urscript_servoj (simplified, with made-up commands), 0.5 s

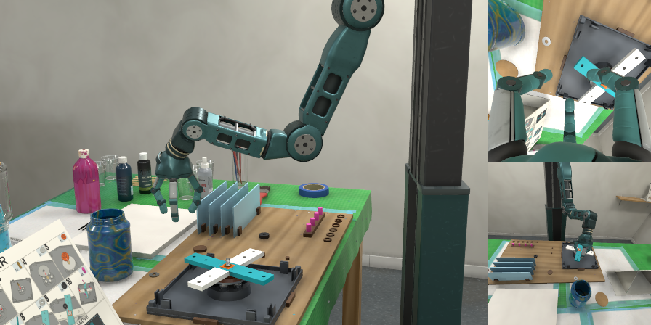R joints -9 17 92 -23 -77 -146, 530 29 214, -1 -1 -100, -89 45 0, 64, tips 0 -40 152, 35 20 152, -35 20 153. Torso joints 832. Base. Camera 255 1608 753, 6 -97 -25, -100 -6 -3
servoj([-0.1603, 0.3001, 1.6115, -0.4034, -1.3390, -2.5430])
rq_move(145)
set_thumb([0.000, -0.040, 0.152])
set_index([0.035, 0.020, 0.152])
set_middle([-0.035, 0.020, 0.153])
set_torso([0.832])
set_base([0.000, 0.000, 0.0000])

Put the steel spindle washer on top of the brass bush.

servoj([-0.0720, 0.5689, 1.0369, -0.5494, -1.1602, -2.1925])
set_thumb([0.000, -0.041, 0.152])
set_base([0.000, 0.000, 0.0001])
